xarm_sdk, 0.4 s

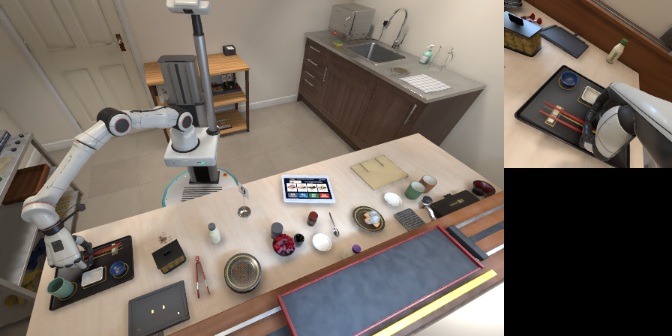R 707 -307 25, -21 5 -98, 92 34 -19, 0, tips 25 56 155, 26 77 157, 10 64 89, -15 61 79, -31 59 72. Base. Camera 1123 377 985, -70 2 -72, 2 100 0
arm.set_servo_cartesian([707.3, -306.7, 24.8, -169.2, -6.8, 108.8])
arm.set_gripper_position(0)
arm.move_thumb(24.8, 56.1, 154.8)
arm.move_index(26.3, 77.1, 157.3)
arm.move_middle(9.5, 64.2, 89.0)
arm.move_ring(-14.7, 61.2, 79.3)
arm.move_little(-31.2, 59.5, 71.9)
base.move(0.0, 0.0, 0.0)

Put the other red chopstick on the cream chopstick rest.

arm.set_servo_cartesian([706.7, -307.0, 15.8, -169.2, -7.2, 108.3])
arm.move_thumb(26.3, 62.5, 151.7)
arm.move_index(27.2, 71.8, 153.9)
arm.move_ring(-15.0, 61.7, 78.9)
arm.move_little(-30.5, 59.4, 71.9)
